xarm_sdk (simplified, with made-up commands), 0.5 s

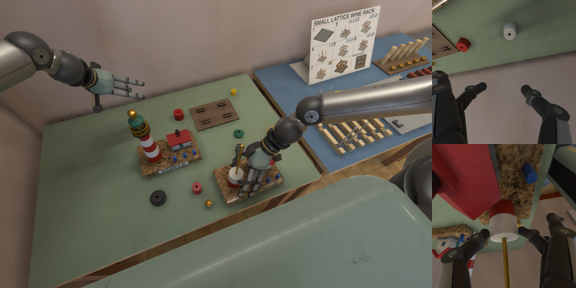R 360 -200 896, 2 56 -83, -100 9 4, 50, tips 0 -35 145, 23 80 145, 0 33 146, -23 78 145. L 763 116 1031, 51 -24 -83, 39 92 -2, 61, tips 0 40 145, 23 -98 133, 0 -39 147, -23 -95 135. Base. Head -21 57. Camera 121 -26 1530, 50 -19 -84, -36 -93 0
right.set_servo_cartesian([359.6, -199.6, 896.5, 177.5, 34.2, -96.3])
right.set_gripper_position(340)
right.move_thumb(0.0, -35.1, 144.7)
right.move_index(23.0, 80.0, 144.6)
right.move_middle(0.0, 33.0, 146.4)
right.move_ring(-23.0, 78.1, 144.9)
left.set_servo_cartesian([763.1, 115.5, 1030.6, -178.3, 34.2, 158.0])
left.set_gripper_position(413)
left.move_thumb(0.0, 40.1, 144.8)
left.move_index(23.0, -98.1, 133.1)
left.move_middle(0.0, -38.9, 146.9)
left.move_ring(-23.0, -95.5, 135.2)
base.move(0.0, 0.0, 0.0)
head.move(-20.9, 57.2)

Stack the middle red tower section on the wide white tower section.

right.set_servo_cartesian([392.2, -241.7, 938.7, 177.6, 34.3, -99.9])
right.set_gripper_position(478)
right.move_thumb(0.0, -44.8, 144.7)
right.move_index(23.0, 100.9, 130.5)
right.move_middle(0.0, 43.2, 146.4)
right.move_ring(-23.0, 100.4, 130.6)
left.set_servo_cartesian([762.8, 115.6, 1031.0, -178.3, 34.2, 158.0])
left.set_gripper_position(410)
left.move_thumb(0.0, 40.2, 145.1)
left.move_index(23.0, -101.8, 129.5)
left.move_middle(0.0, -38.8, 147.0)
left.move_ring(-23.0, -99.5, 131.6)
base.move(0.1, 0.0, 0.0)
